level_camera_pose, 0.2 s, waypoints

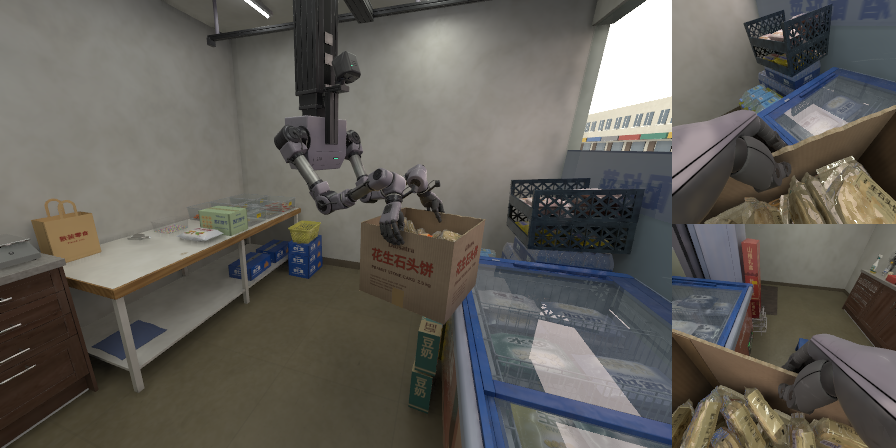R 246 321 942, 40 90 -17, -66 16 -74, 0, tips 14 51 120, 22 64 127, 5 66 128, -12 67 124, -32 67 109. L 483 320 1210, 22 90 -37, -66 -14 -74, 0, tips 13 -47 122, 22 -60 127, 5 -61 129, -12 -61 124, -31 -60 111. Base. Camera 651, 0 27 96, 100 -1 0
R561580485540590483434516426000t500500500i500500500m500500500r500500500l500500500 L621580552522590463434486426000t500500500i500500500m500500500r500500500l500500500 B500500500

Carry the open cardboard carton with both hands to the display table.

R564578486542589484435517426000t505521487i498473489m500482492r501488496l500498500 L619578549522589460434483426000t507474484i498525489m500518492r501510496l501511497 B502496483
